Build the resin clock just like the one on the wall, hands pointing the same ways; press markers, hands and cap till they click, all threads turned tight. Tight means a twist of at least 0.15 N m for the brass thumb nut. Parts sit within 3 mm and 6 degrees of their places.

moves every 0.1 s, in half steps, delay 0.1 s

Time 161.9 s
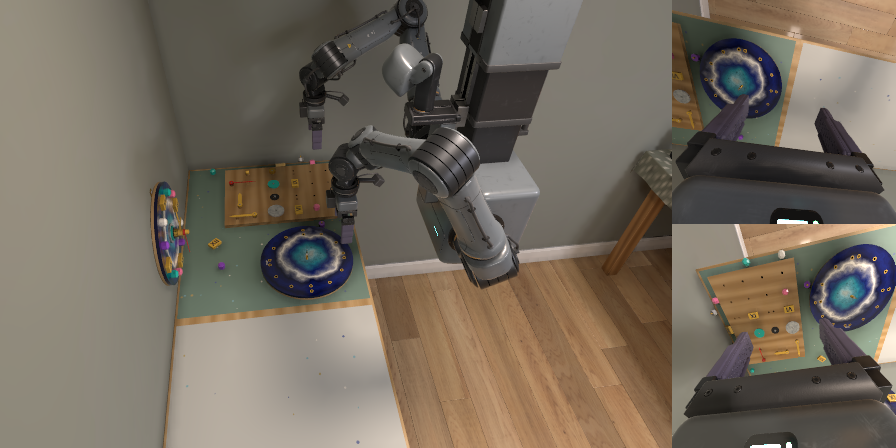C546 R489731572500600500514500401094e555647607 L510735478500600500514500401094e548631416

hold
R500498500 L500498500
R500490500e500490500 L500490500e500490500
R500478500e500478500 L500478500e500478500
R498468501e500468500 L498470501e498468501
R500462500e500462500 L500462500e500462500
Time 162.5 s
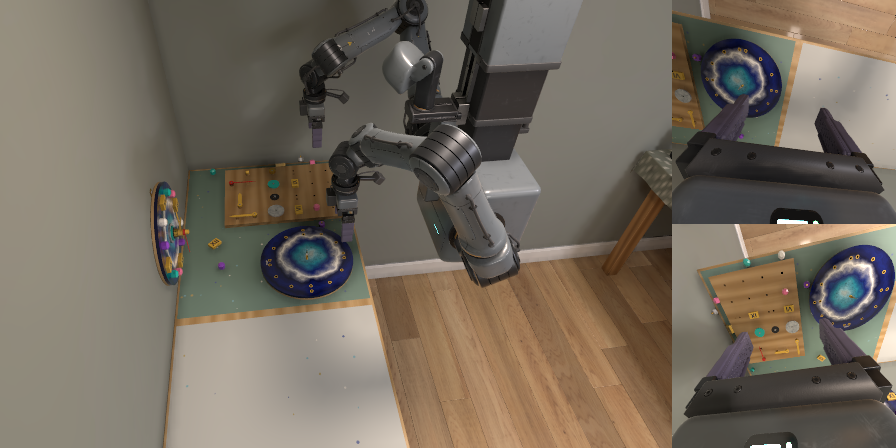C546 R489729572500600500514500401094e555645607 L510733478500600500514500401094e548629416

R500454500e502456499 L500454500e503458498
R500448500e503456498 L500448500e506456498
R500454500e502458499 L500454500e502458499
R500460500e500458500 L500460500e500460500
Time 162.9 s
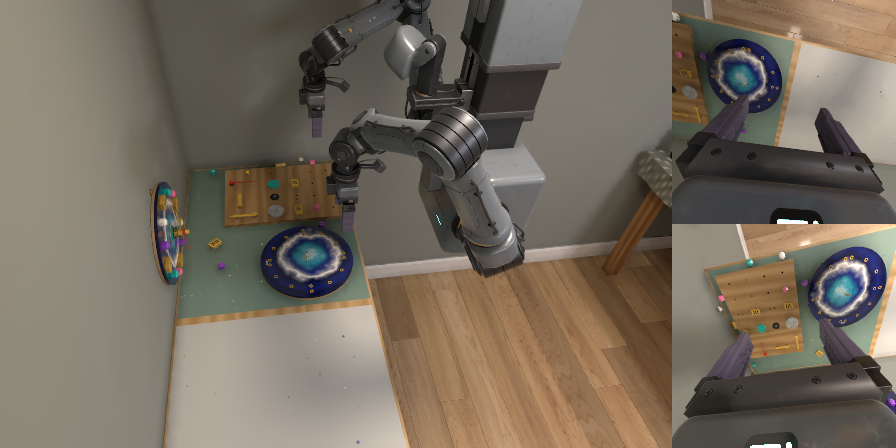C546 R489719572500600500514500401094e555636606 L510723478500600500514500401094e549620416

R500462500e500460500 L500462500e500460500
R500460500e500460500 L500460500e500460500
R500460500e498460501 L500460500e500460500
R500460500e500460500 L500460500e500460500
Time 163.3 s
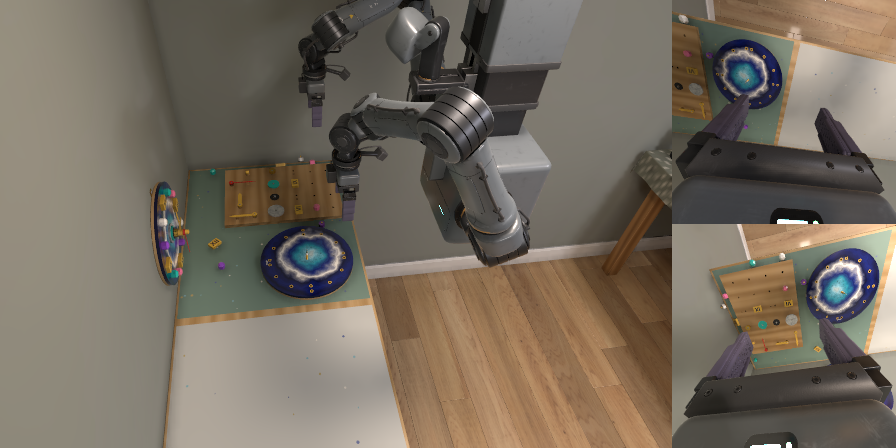C546 R489710572500600500514500401094e555627606 L510714478500600500514500401094e549611416

R500462500e500460500 L500462500e500460500
R500460500e500460500 L500460500e500460500
R500460500e498460501 L500460500e500460500
R500460500e500460500 L500460500e500460500
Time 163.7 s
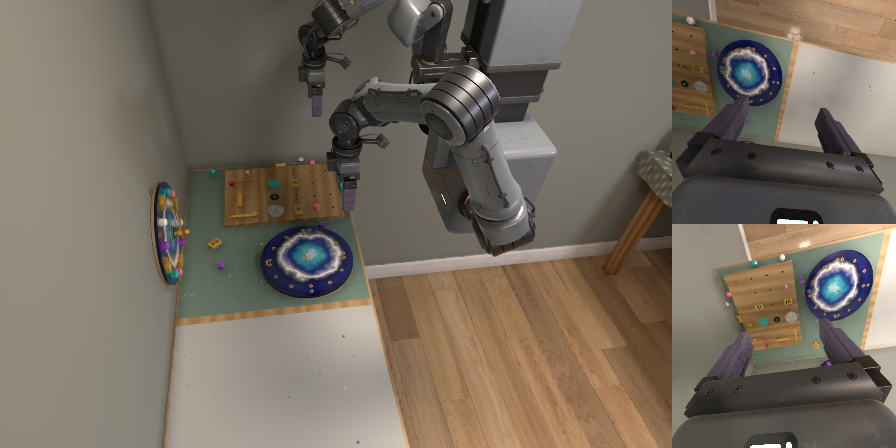C546 R489701572500600500514500401094e555618606 L510705478500600500514500401094e549602416

R500460500e500460500 L500460500e500460500
R500462500e498460501 L500462500e500460500
R500460500e500460500 L500460500e500460500
R500460500e500460500 L502460499e500460500
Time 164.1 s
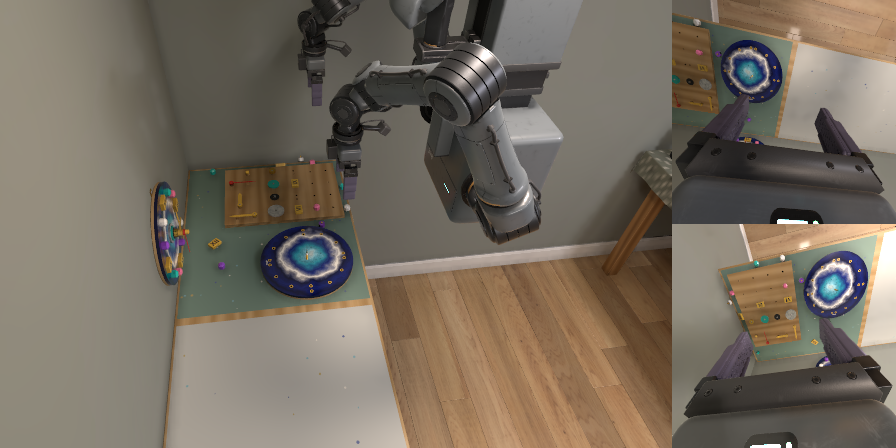C546 R489692572500600500514500401094e555609606 L510696478500600500514500401094e549593416

R500460500e500460500 L500460500e500460500
R500460500e500460500 L500460500e500460500
R500460500e500460500 L500460500e500460500
R500462500e498460501 L500462500e498460501
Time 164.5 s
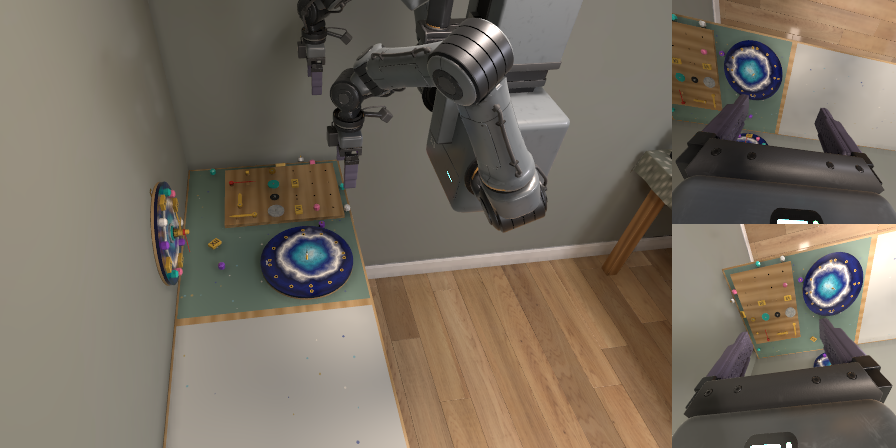C546 R489683572500600500514500401094e555600606 L510687478500600500514500401094e549585416

R500468500e497462502 L500468500e494462502
R500478500e495470504 L500478500e492468503
R500488500e497482502 L500488500e496482501
hold
